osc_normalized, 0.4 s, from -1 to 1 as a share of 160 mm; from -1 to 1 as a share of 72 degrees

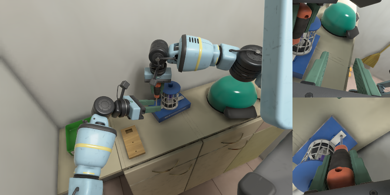R 611 -4 191, 9 -2 -100, 59 80 4, 31. L 523 76 219, -19 -91 -36, -97 10 24, 44. Base. Camera 176 323 690, 61 -37 -71, -57 -82 -6

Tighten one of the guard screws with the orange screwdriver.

[-0.002, 0.000, -0.001, 0.062, -0.015, -0.675, 0.99, 0.000, 0.000, 0.000, 0.000, 0.000, 0.000, 0.21, 0.000, 0.000, 0.000]
